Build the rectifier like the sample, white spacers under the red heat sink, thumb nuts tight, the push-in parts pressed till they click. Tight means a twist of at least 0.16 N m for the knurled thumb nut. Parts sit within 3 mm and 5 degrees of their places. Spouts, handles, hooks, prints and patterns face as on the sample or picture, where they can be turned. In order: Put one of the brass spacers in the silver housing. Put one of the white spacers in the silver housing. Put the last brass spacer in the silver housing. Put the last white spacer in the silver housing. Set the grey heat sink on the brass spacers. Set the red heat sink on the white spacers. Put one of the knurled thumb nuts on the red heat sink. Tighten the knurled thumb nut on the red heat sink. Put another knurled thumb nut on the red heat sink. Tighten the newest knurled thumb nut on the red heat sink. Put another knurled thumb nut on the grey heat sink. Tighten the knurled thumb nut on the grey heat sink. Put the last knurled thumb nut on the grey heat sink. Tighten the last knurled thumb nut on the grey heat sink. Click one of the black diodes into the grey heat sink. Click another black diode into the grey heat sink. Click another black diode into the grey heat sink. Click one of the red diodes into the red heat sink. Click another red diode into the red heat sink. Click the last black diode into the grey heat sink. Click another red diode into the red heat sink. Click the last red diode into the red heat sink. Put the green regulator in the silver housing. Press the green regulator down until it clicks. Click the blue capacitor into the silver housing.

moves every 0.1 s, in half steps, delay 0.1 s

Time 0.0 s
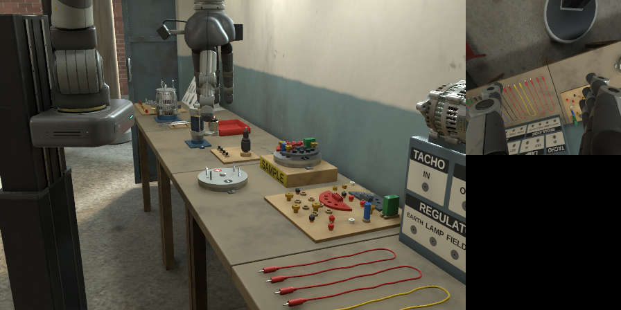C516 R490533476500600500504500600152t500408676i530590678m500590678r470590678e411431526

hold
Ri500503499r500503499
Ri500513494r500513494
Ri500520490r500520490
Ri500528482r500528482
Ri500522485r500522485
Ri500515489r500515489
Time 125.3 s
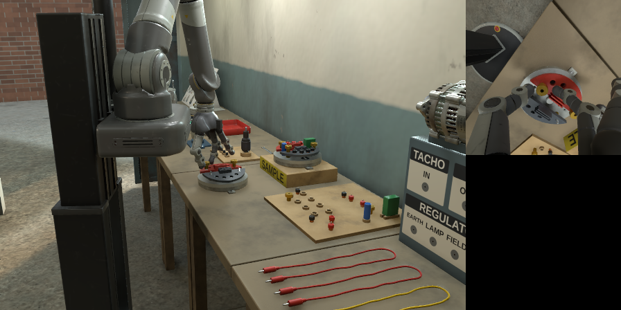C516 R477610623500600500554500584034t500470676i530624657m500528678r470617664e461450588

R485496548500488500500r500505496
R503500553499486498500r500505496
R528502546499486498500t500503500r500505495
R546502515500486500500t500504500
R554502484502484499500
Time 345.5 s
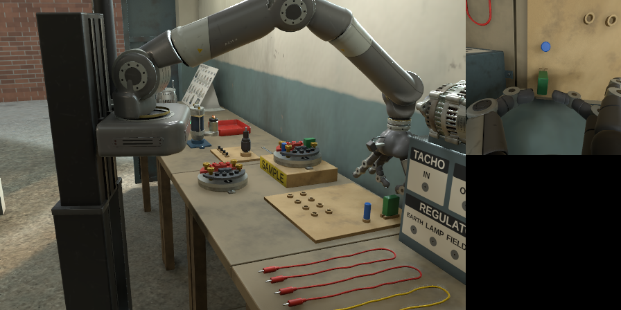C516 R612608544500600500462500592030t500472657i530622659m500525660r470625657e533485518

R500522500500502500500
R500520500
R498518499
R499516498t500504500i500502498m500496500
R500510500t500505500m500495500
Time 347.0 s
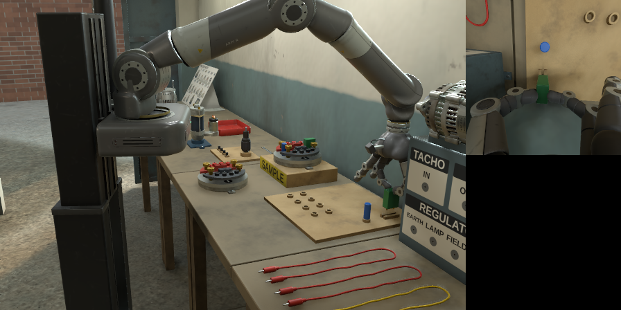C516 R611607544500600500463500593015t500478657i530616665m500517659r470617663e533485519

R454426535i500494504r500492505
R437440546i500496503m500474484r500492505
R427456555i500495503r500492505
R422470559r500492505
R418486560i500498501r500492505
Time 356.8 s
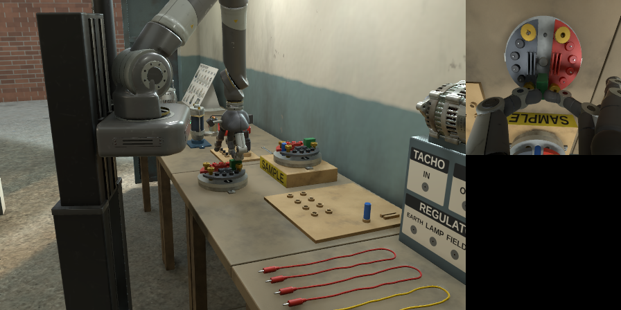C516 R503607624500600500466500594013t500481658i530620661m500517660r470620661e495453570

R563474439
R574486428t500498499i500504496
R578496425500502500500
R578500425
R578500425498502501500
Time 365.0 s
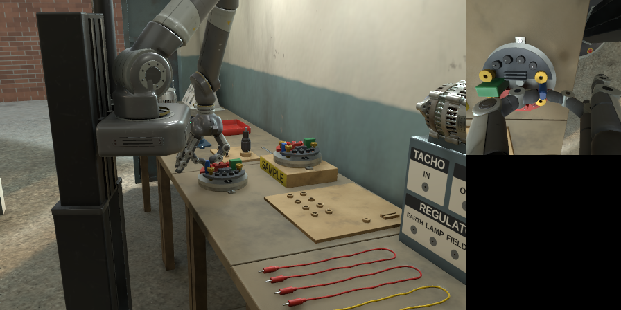C516 R477611615500600500405500470011t500481657i530603673m500515660r470595676e497455571

R500506500
R500506500
R500506500
R500506500
R500508500
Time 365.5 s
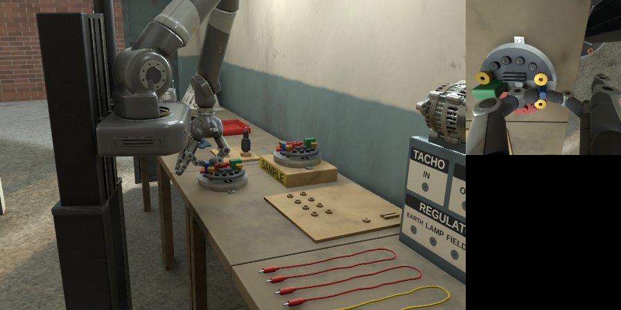C516 R477613615500600500405500470011t500481657i530603673m500515660r470595676e498456573

R500512500
R501514498
R501516498
R500518500
R500520500
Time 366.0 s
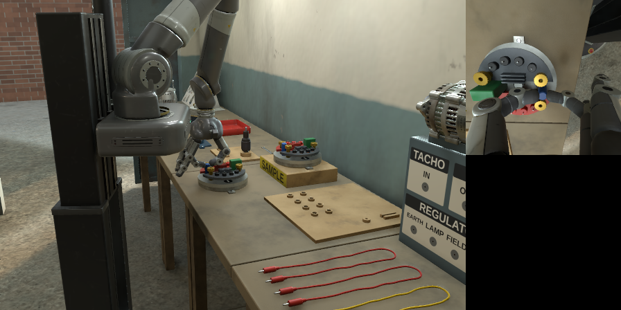C516 R477614615500600500405500470011t500481656i530603673m500515659r470595676e498457574

R500522500
hold
hold
R500510500t500512495i500504497m500479489r500499500
R500504500t500504498i500502499m500492497r500499500
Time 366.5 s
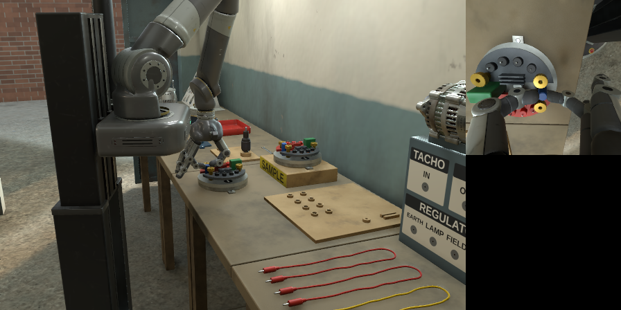C516 R477615615500600500405500470011t500481656i530603673m500515658r470595676e497458575

R500502500t500499500i500501500m500500501r500501500
R500502500t500498500m500502500r500501500
Rt500497500m500503500
R500498500t500500499i500499500m500499500
R500480500t500495500i500505497m500506500r500507497
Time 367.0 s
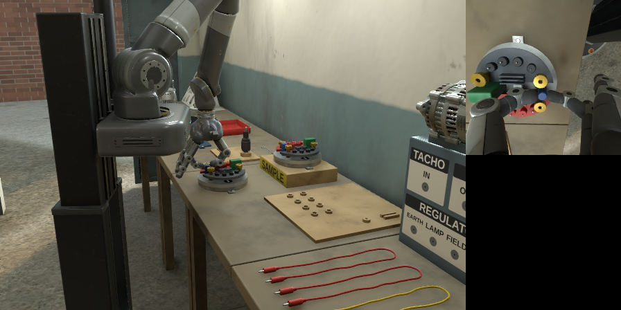C516 R477615615500600500405500470016t500478656i530603673m500517659r470596676e498458575

R500458500t500486503i500514491m500514501r500516491
R501436498t500485503i500517488m500518502r500517490
R499420498t500488503r500516489
R500414500i500509493r500514489
R500418500i500508493r500511491
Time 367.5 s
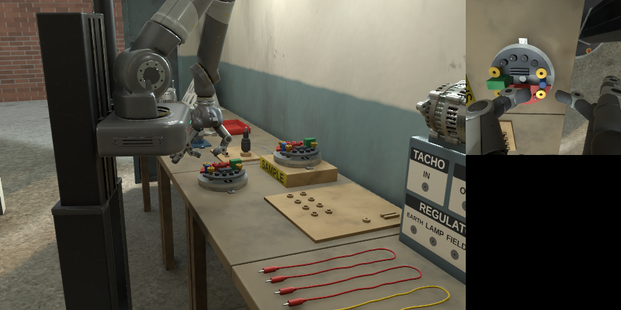C516 R477599615500600500405500470046t500464659i530617664m500534661r470615665e494447560

R500436500i500505496
R500458500i500504496
R501476502r500502499
R501490502i500502498
R500496500i500503497
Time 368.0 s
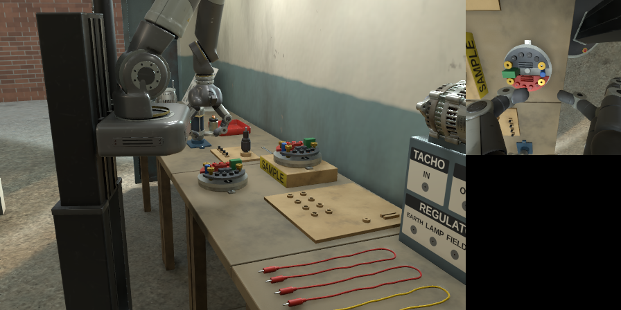C516 R477586615500600500405500470050t500462659i530622660m500535661r470624657e490442552

hold
Ri500505496
hold
Ri500504497
Ri500501499
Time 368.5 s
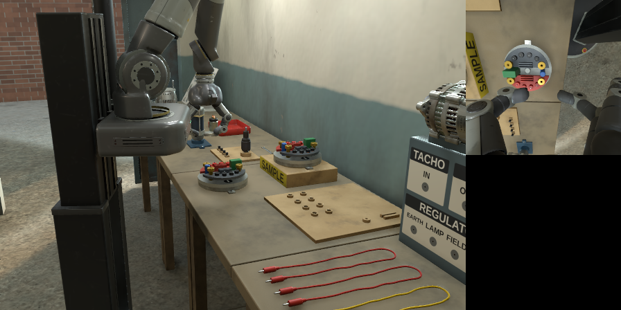C516 R477585615500600500405500470050t500462659i530624658m500535661r470624657e490441552

hold
hold
hold
Ri500502498
hold
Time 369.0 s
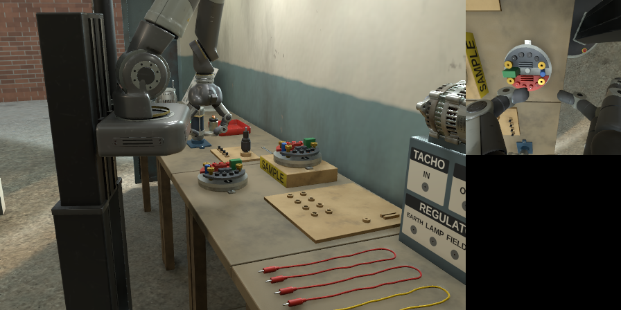C516 R477585615500600500405500470050t500462659i530623659m500535661r470624657e490441552

hold
hold
hold
hold
hold
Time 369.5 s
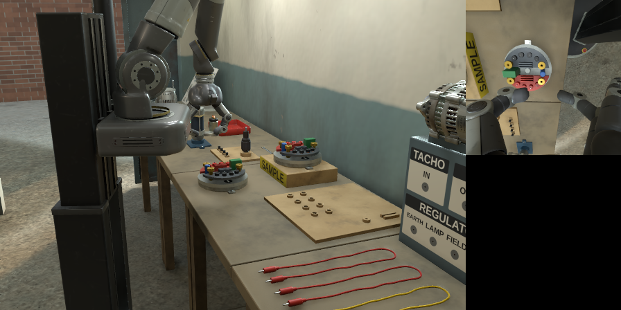C516 R477585615500600500405500470050t500462659i530623659m500535661r470624657e490441552

done
